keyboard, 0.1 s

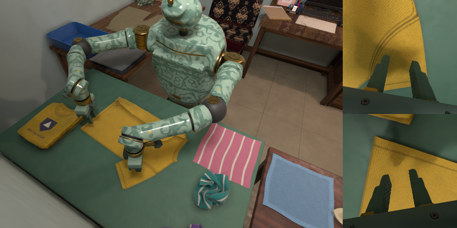R -365 723 565, -1 100 0, 6 0 100, 30. L -108 719 327, 0 100 0, 3 0 -100, 33. Base. Camera 1541, 3 77 64, 100 -3 0

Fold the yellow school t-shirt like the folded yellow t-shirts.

R> a4 f2 s4 e3 L> a3 f1 s1 e4
